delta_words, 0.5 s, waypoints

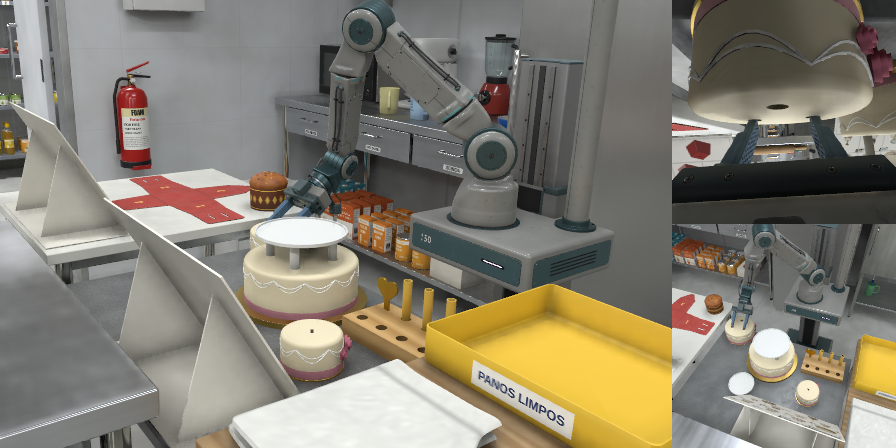R -118 471 1528, -62 57 -55, 67 3 -74, 59. Base. Camera 557, 1 29 96, 100 -2 0

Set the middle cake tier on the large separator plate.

R right 6 up 4 away 5 tipright 1 close 1 B500500500
